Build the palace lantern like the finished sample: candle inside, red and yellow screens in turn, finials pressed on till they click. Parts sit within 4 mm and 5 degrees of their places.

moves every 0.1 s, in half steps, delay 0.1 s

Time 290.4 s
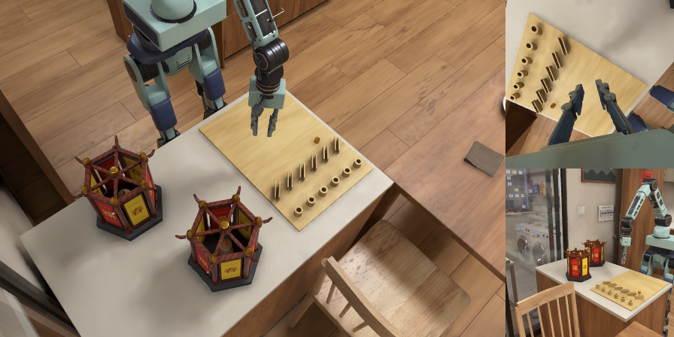C558 R522755442500600495400500506031e479622491

R596540539504498498500
R595538537
R595538537502500499500
R596538539502500499500
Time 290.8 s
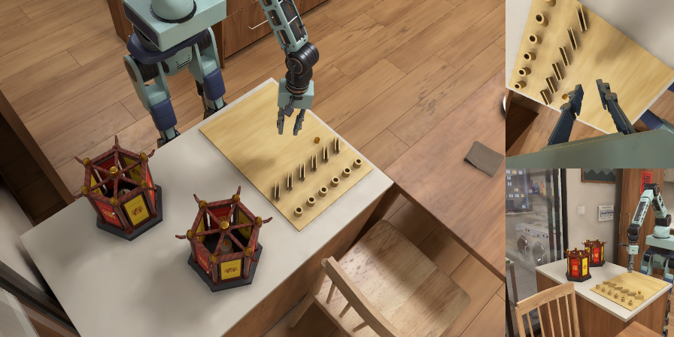C558 R543764451500600497400500505034e492631491

R596540539504500498500
R590540537e549554501
R574542531
R554544521501500497500
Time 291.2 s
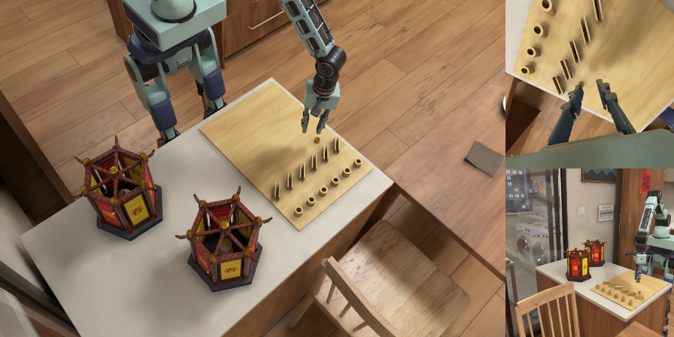C558 R563772459500600499400500505034e505642492

R529538511
R510530502
R501518502
R500508500
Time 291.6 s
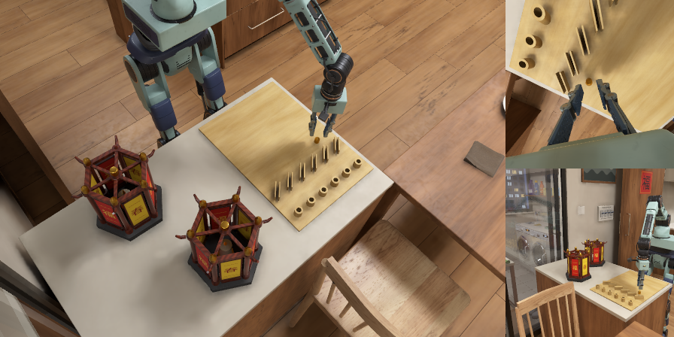C558 R568780461500600500400500505034e511650492

hold
hold
hold
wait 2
R500510500
